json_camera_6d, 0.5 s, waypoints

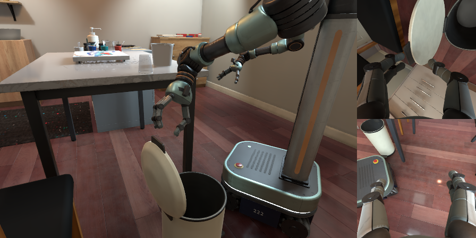R 342 -277 1398, -59 79 -16, -64 -33 69, 126, tips 0 -75 146, 12 74 147, -12 74 147. L -31 25 603, -31 93 -22, 79 38 48, 48, tips 0 33 145, 12 -32 147, -12 -32 146. Camera 896, 2 -92 -39
{"right": {"position": [0.342, -0.277, 1.398], "rotation": [-0.493, -0.514, -0.702, -0.638, -0.334, 0.693], "gripper": 0.126, "thumb": [0.000, -0.075, 0.146], "index": [0.012, 0.074, 0.147], "middle": [-0.012, 0.074, 0.147]}, "left": {"position": [-0.031, 0.025, 0.603], "rotation": [-0.529, 0.031, 0.848, 0.791, 0.378, 0.480], "gripper": 0.048, "thumb": [0.000, 0.033, 0.145], "index": [0.012, -0.032, 0.147], "middle": [-0.012, -0.032, 0.146]}}

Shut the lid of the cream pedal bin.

{"right": {"position": [0.342, -0.277, 1.398], "rotation": [-0.493, -0.514, -0.702, -0.638, -0.335, 0.693], "gripper": 0.126, "thumb": [0.000, -0.075, 0.146], "index": [0.012, 0.074, 0.147], "middle": [-0.012, 0.074, 0.147]}, "left": {"position": [-0.054, 0.036, 0.589], "rotation": [-0.529, 0.031, 0.848, 0.791, 0.379, 0.480], "gripper": 0.048, "thumb": [0.000, 0.033, 0.146], "index": [0.012, -0.032, 0.147], "middle": [-0.012, -0.032, 0.147]}}
